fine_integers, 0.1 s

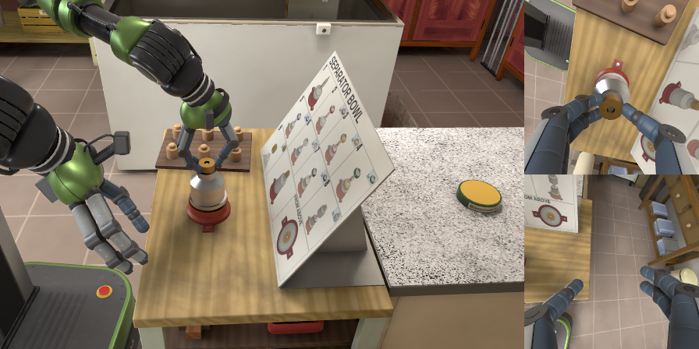R 476 -332 207, 59 -17 -79, 16 -93 32, 79, tips 0 -49 145, 12 48 147, -12 47 147. L 525 -42 126, -1 1 -100, 95 31 -1, 23, tips 0 21 145, 12 -19 146, -12 -19 146. Base. Camera 647 -744 651, -2 79 -61, 100 6 4
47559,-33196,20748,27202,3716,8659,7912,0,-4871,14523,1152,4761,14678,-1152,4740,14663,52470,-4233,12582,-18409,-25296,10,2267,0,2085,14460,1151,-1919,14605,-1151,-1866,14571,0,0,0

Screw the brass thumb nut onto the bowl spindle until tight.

47546,-33216,20744,27204,3713,8660,7982,0,-4944,14519,1152,4833,14672,-1152,4702,14662,52488,-4355,12664,-24635,-19553,-29,813,0,658,13937,1152,-1044,14306,-1151,-909,14248,-18,-8,-1
